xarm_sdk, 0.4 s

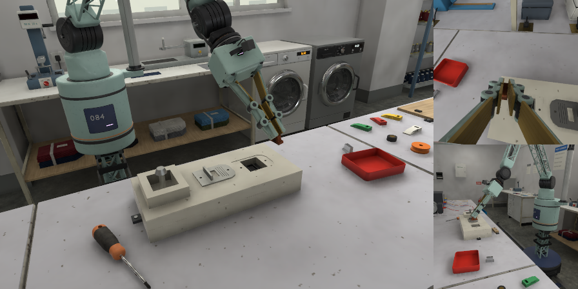R 894 380 157, 64 18 -75, 8 -98 -18, 10. Camera 1455 -29 461, -82 36 -45, 43 90 -5
arm.set_servo_cartesian([893.8, 380.1, 157.2, -166.6, -39.7, -4.3])
arm.set_gripper_position(48)

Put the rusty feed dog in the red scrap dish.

arm.set_servo_cartesian([912.8, 442.5, 171.4, -161.2, -35.9, -2.9])
arm.set_gripper_position(0)
